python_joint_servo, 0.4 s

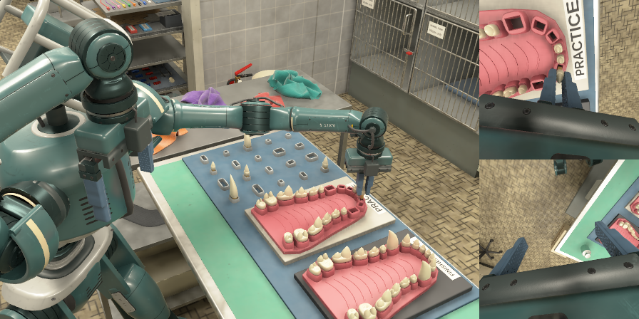R joints 164 38 -116 96 -33 109 -125, 299 -186 477, 0 0 -100, 0 100 0, 110. L joints 72 40 -53 44 -118 97 110, 589 441 87, 0 0 -100, 93 37 0, 11. Torso joints 394. Base. Camera 654 -656 910, -29 77 -57, 94 35 -1
right.servo_j([2.854, 0.668, -2.017, 1.683, -0.573, 1.904, -2.184])
right.gripper.move(0.110)
left.servo_j([1.263, 0.693, -0.924, 0.774, -2.057, 1.698, 1.919])
left.gripper.move(0.011)
torso.move(0.394)
base.move(0.000, 0.000, 0.000)

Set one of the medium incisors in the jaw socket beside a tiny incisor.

left.servo_j([1.237, 0.688, -0.927, 0.761, -2.056, 1.665, 1.914])
left.gripper.move(0.000)
